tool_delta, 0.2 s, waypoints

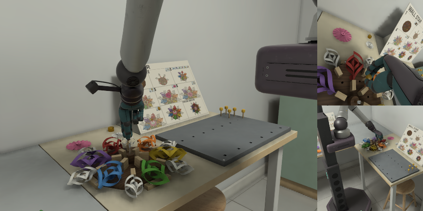R -104 273 745, 0 100 0, -18 0 98, 8, tips 15 37 124, 24 59 125, 6 60 125, -10 43 56, -22 42 51. Base. Camera 339, -1 24 97, 100 3 0

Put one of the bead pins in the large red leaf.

R500500509500500500492t501511496i499494498m500494498r500500500l500500500 B500500500
